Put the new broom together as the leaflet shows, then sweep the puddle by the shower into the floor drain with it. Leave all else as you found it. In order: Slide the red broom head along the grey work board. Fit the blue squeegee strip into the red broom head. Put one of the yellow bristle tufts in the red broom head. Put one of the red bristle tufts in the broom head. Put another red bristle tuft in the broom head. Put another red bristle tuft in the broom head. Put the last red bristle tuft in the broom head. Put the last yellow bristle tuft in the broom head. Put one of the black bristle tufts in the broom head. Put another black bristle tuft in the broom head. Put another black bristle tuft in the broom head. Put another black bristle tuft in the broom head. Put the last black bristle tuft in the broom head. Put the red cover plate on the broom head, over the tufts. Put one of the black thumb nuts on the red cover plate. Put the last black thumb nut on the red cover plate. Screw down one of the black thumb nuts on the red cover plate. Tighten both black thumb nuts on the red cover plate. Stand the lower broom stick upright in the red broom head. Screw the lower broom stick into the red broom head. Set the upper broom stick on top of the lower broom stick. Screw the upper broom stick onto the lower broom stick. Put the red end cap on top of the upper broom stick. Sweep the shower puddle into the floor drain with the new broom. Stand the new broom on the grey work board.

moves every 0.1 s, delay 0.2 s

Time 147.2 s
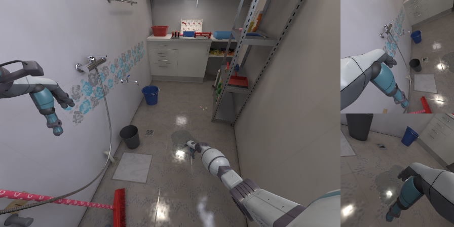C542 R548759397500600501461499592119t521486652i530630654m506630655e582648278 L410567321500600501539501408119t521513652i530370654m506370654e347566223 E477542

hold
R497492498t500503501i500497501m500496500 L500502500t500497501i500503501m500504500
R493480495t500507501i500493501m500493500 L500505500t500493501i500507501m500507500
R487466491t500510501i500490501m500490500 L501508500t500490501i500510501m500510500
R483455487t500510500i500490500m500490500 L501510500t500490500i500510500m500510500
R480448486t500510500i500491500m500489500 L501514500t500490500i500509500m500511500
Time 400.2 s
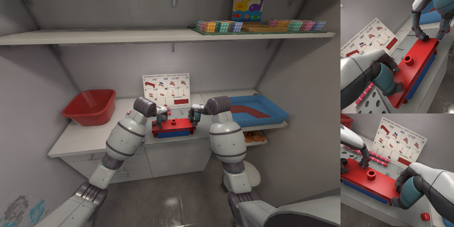C542 R538637380481598498485499599043t522527653i530588654m508593655e580656272 L487642382502600501463502407041t525470652i530407655m506410654e418645277 E492542

R498505495m497497500
R494506497m497493499
R492505500m498491499
R491505503m499490499
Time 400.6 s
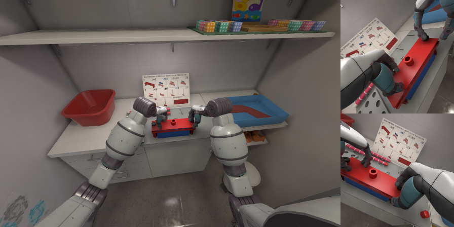C542 R537637378482598499486498599045t522527653i530588654m505597656e580657270 L486642382501600501463502407041t524471652i530408655m506410654e417645277 E492542

R491505506m500489499
R493504509m501490499
R497504510
R502504510
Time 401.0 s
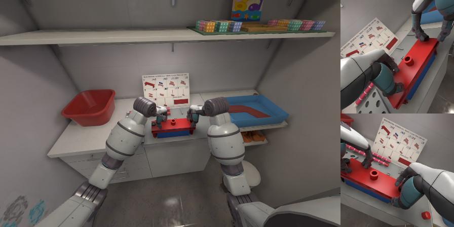C542 R534637379483598499486499599040t522527653i530588654m504587654e578656273 L486642382501600501463502407041t524471652i529408655m506410654e417645277 E492542

R506503509m501501500
R509503506m501504501
R511503503m501504501
R510504498m501504501
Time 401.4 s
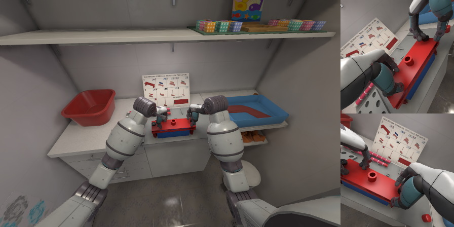C542 R536637382482598498486499599038t522527653i530588654m505584654e579656274 L487642381501600501463502407041t524471652i530408655m506410654e417645277 E492542

R509504495m500505501
R508504493m499504501
R506505492
R502505493
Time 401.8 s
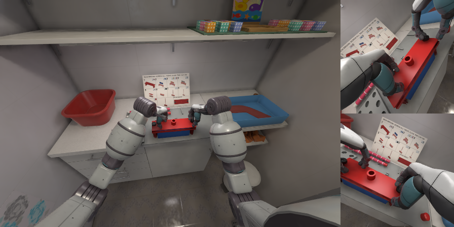C542 R538637380482598498485499599042t522527653i530588654m508591655e581656272 L487642382502600501463502407041t525470652i530407655m506410654e418645277 E492542

R498505494
R494505496m498493499
R491505499m498490498
R490505503m498489498
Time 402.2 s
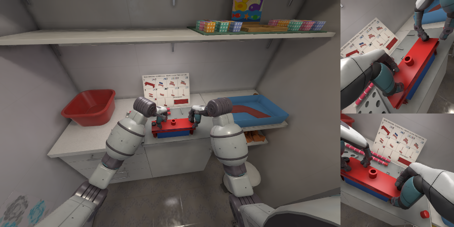C542 R537637378482598499485498599045t522527653i530588654m507597656e580657270 L486642382501600501463502407041t524471652i530408655m506410654e417645277 E492542

R491505506m500488498
R493505508m501489498
R496504510
R501504509
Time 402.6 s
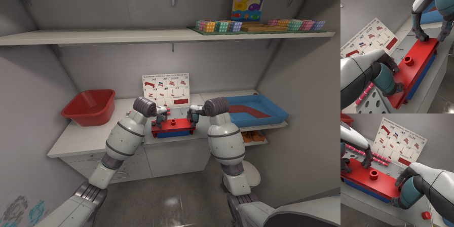C542 R534637379483598499486499599040t522527653i530588654m504587654e578656272 L486642381501600501463502407041t524471652i529408655m506410654e417645277 E492542

R506503508m501499501
R507502505m501503501
R505502503m501505502
Rm501505502
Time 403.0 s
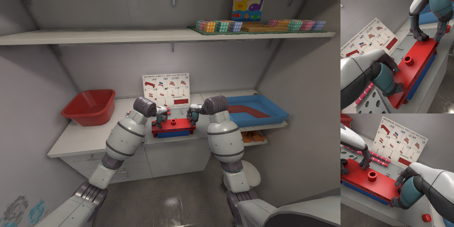C542 R535638382482598498486499599037t522527653i530588654m506581653e579656274 L487642381501600501463502407041t524471652i530408655m506410654e418645277 E492542

Rm500505502
Rm500506501
R500501502t500499500i500501500m500507501
R500499504500500499500t500495500i500505500m500511501
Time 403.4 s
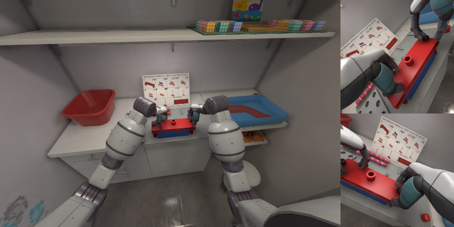C542 R536637382482598498486499599039t522527653i530588654m506585654e579656274 L486642381501600501463502407041t524471652i530408655m506410654e417645277 E492542

R500498506500500498500t500492500i500508500m499516501
R501499510500500496500t500490500i500510500m499512500
R501500513500500494500t500489500i500511500m500508500
R502501516500500492500t500489500i500511500m500507500
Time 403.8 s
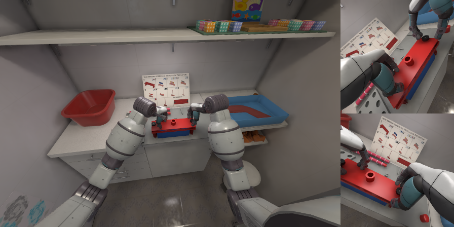C542 R536636383484599498486499599055t522521653i530595654m506599655e579655275 L486642381501600501463502407041t524471652i530408655m506410654e417645277 E492542

R502503517501500492500t500491500i500508500m500506500
R502506517501500492500
R501510515501500493500
R501512512
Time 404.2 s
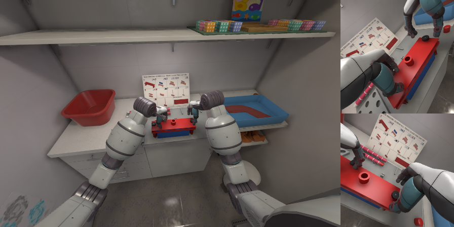C542 R538637389496600499486500599079t521508653i530607655m506608655e581651282 L486642381501600501463502407041t524471652i530408655m506410654e417645277 E492542

R500513508500500498500
R500513505
R499510503
R499507502
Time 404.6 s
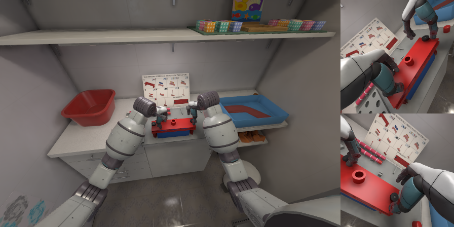C542 R538641393500600499486501599080t521508653i530608654m506608655e582651283 L486642381501600501463502407041t524471652i530408655m506410654e417645277 E492542

hold
R500502502
hold
hold
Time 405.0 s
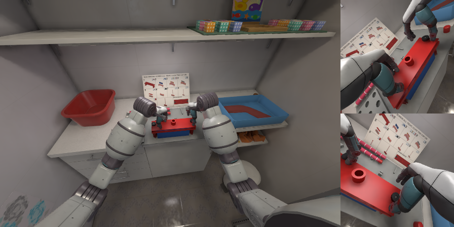C542 R538643393500600500486500599080t521508653i530608654m506608655e582651282 L486642381501600501463502407041t524471652i530408655m506410654e417645277 E492542

R494501506
R488500510
R485500512
R486501512
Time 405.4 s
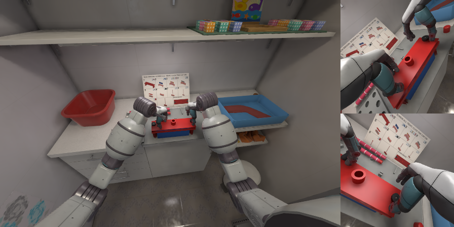C542 R537642394500600500486500599080t521508653i530608654m506608655e581651283 L486642382501600501463502407041t524471652i530408655m506410654e417645277 E492542

R490502514
R493502515t500503500
R498502516
R501502517t499505501
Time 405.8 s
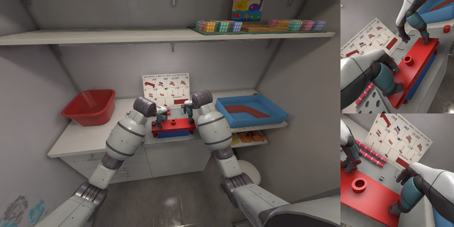C542 R532642399500600499486501599083t522505653i530608654m506608655e577649288 L486642382501600501463502407041t524471652i530408655m506410654e417645277 E492542

R506501517t498504501
R509502514t497502500
R512502511
R514502508t496500500
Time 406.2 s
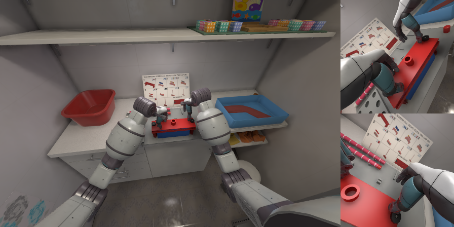C542 R533642405500600499487501599078t524509654i530608654m506608655e576647291 L487642381501600501463502407041t524471652i530408655m506410654e418645277 E492542

R515501504t498498500
R515501500t500498500
R513502496t501498500
R512502493
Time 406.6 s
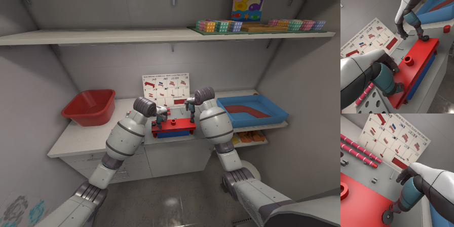C542 R538642407500600500486500599078t520509654i530608654m506608655e579647292 L486642381501600501463502407041t524471652i530408655m506410654e417645277 E492542

R509502490
R506502488
R502501486
R499501486
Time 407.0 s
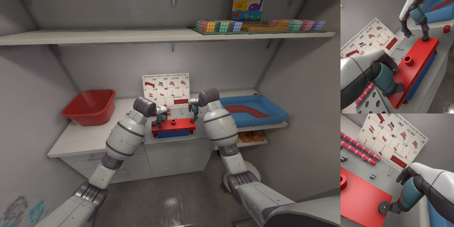C542 R543642403500600500486500599080t521508654i530608654m506608655e582648289 L486642381501600501463502407041t524471652i530408655m506410654e417645277 E492542

R495502487
R491502490
R488501493
R486502495
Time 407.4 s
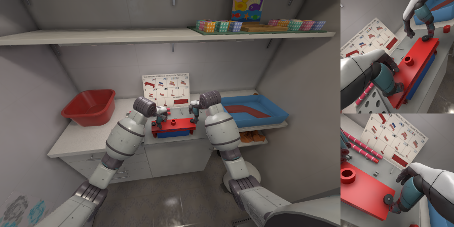C542 R541642396500600500486500599080t521508654i530608654m506608655e583650284 L486642381501600501463502407041t524471652i530408655m506410654e417645277 E492542

R485502499
R485502503
R486501507t501501500
R487501511
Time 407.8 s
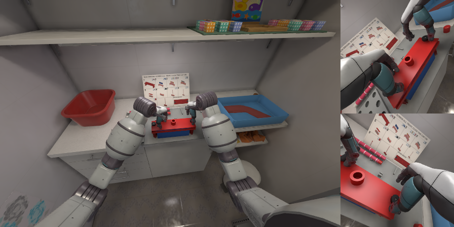C542 R537642395500600500486500599081t520506653i530608654m506608655e581651283 L486642381501600501463502407041t524471652i530408655m506410654e417645277 E492542

R490501514t501502499
R493502516t501503499
R498502517
R502502517t499504500
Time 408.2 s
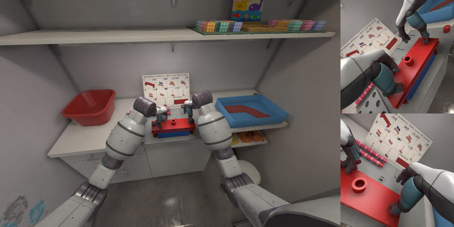C542 R532642398500600499486501599083t523505653i530608654m506608655e578650287 L486642381501600501463502407041t524471652i530408655m506410654e417645277 E492542

R506501516
R509502514t497502501
R512502511t497500501
R513501508
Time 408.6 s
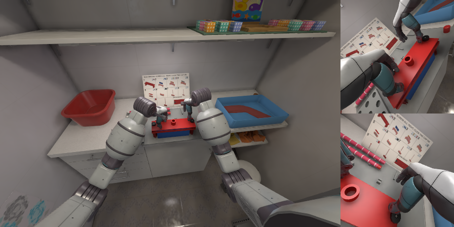C542 R533642404500600499487501599078t523509653i530608654m506608655e576648291 L487642381501600501463502407041t524471652i530408655m506410654e418645277 E492542

R514501504t498498500
R514501500t499498500
R514502496t500498500
R512502493
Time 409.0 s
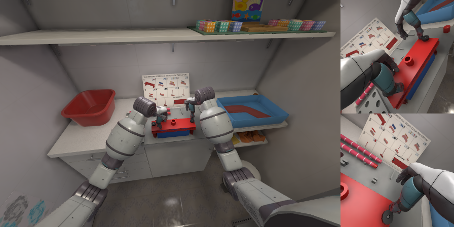C542 R538642407500600500486500599079t521509654i530608654m506608655e579647292 L486642381501600501463502407041t524471652i530408655m506410654e417645277 E492542

R509502489
R506502487
R502501487
R498501487
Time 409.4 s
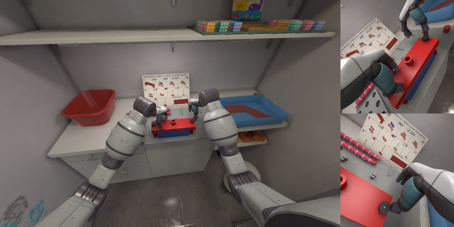C542 R543642403500600500486500599080t521508654i530608654m506608655e582648288 L486642381501600501463502407041t524471652i530408655m506410654e417645277 E492542

R494502488
R492502489
R488502492
R487502495
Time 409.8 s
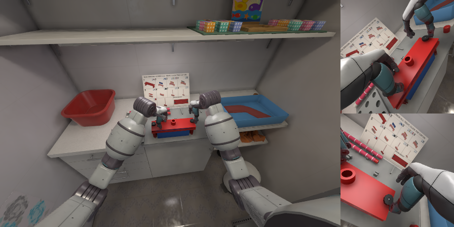C542 R542642397500600500486500599080t520507654i530608654m506608655e583650284 L486642381501600501463502407041t524471652i530408655m506410654e417645277 E492542

R491501498
R496501501t502501500
Rt501501500
R500502502
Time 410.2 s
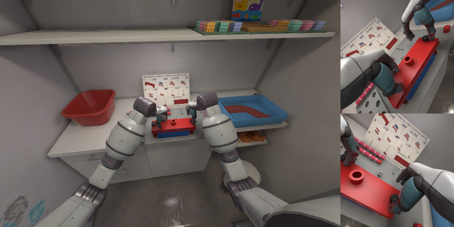C542 R538642395500600500486500599081t521507654i530608654m506608655e582651283 L487642381501600501463502407041t524471652i530408655m506410654e418645277 E492542

hold
R500501501500499500500t500499500i500496500m500496500 L499513499
R500501500500495500500i500493500m500493500 L499511499t497504501m500499500
R501501499500491500500i500490500m500490500 L499507499i500501500
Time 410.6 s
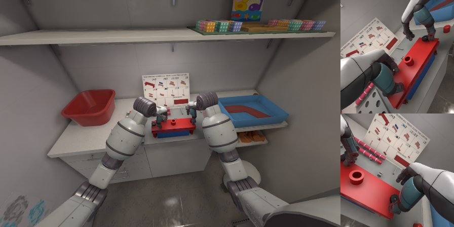C542 R538642395500600500486500599081t521507654i530608654m506608655e582651283 L486642381501600501463502407041t524471652i530408655m506410654e417645277 E492542

R501501498500486500500t500499500i500489500m500490500 L500502499
R501501496500483501500i500495500m500494500 L499497499t498505500
R502500495500482501500i500495500m500495500 L499491500t498504500i500502500
R502501495500482501500t500502500i500499500m500499500 L495487500t499502500i500501500
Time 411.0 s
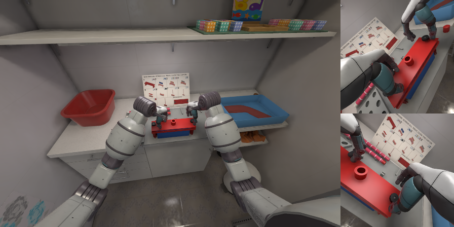C542 R538642393501600500472500596070t521506654i530596655m506597655e585650282 L486642380500600500462500407044t522473653i530408655m506409654e417645277 E492542

R502502495499482500500t501512500i500493499m500497499 L490489500t500499500
R501503494499482500500t500502500i500498500m500497500 L485495499t500499500
R501502495499482500500t500502499 L482499499499500501500
R501503495499482501500t500502499e509495502 L482502499
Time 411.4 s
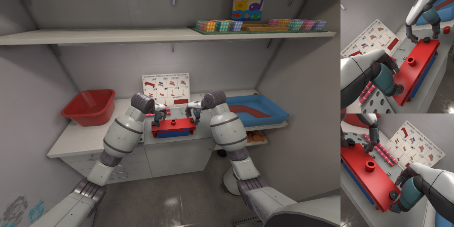C542 R539641391501600501446500584058t522513654i530590654m506593654e593647283 L483636381500600500462500407046t521475653i530409655m506409654e415643279 E492542

R502502495499482501500t500508500 L483502500
R502502495499482501500t500510500 L486503500499501500500
R502501495499482500500t500507500 L488502500
R501502495499485500500t500506500 L491502500
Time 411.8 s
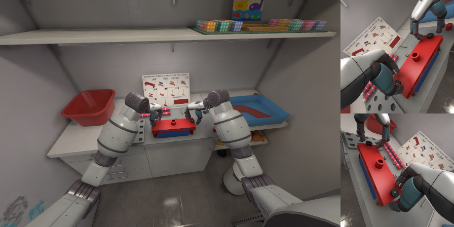C542 R539642389500600500429500570055t522516653i530591655m506591655e596645284 L477636380499600500462500407046t521475653i530409655m506409654e412642278 E492542

R501502496499489500500i500498500m500499500 L492502500
R500502498500493501500t500512499i500491499m500496499 L495503499499500501500
Rt500502500i499500500m500500499 L497502499
Ri500503500m500501500
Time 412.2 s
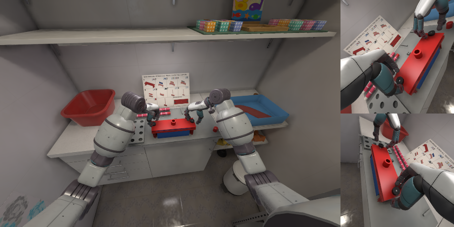C542 R540642387500600500416500555046t522524653i530590654m506591655e600642286 L473637380499600499461499408046t521475653i530409655m506409654e409642277 E492542

hold
hold
R500502499
hold
L500502500
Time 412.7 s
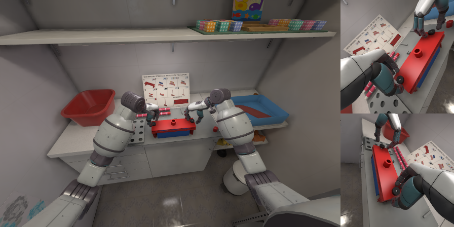C542 R539642388500600501416499554045t522525653i530591654m506591654e600642286 L472637380498600499461498408046t521475653i530409655m506409654e409641277 E492542

hold
L500502500
hold
hold
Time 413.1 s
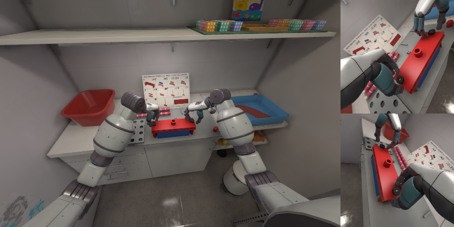C542 R539642387500600500416499554045t522525653i530591654m506591654e600642286 L472637380498600499461498408046t521475653i530409655m506409654e409642277 E492542

R500501500499497500500 L500501500500496500500
R500501500499494500500 L501502500500491499500
R500500500500490500500 L501503500500485500500
R501500500500486500500 L501503500501479500500
R501500500500481500500 L501503499501472500500
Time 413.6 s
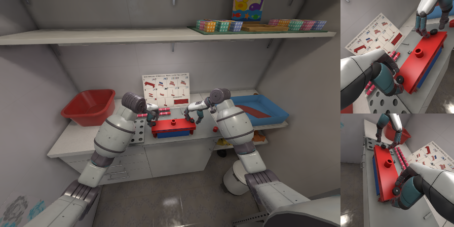C542 R539642387500600500413500549045t522525653i530591654m506591654e601641287 L473637380499600499469498405046t521475653i530409655m506409654e411643276 E492542

R501501500500476500500 L501505499501467500500e525509499
R500500501500472500500 L501505499500463501500e515501507
R500499501499471500500e505479524 L501505500500461501500e504491516
R499500501499472500500e510475524 L500504501501461501500e510491517
